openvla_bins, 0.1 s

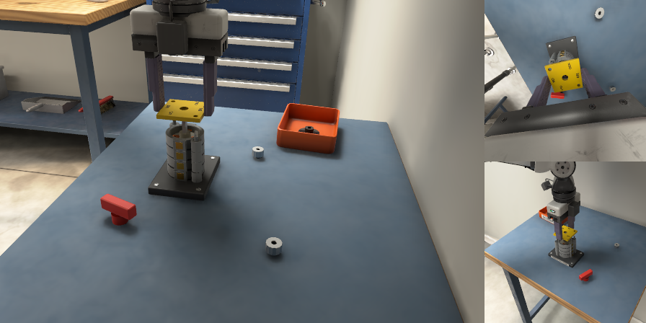R -79 -78 546, -3 87 49, 99 10 -11, 58. Camera 322, 3 -87 -49

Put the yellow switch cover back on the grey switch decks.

128 129 129 128 128 128 113
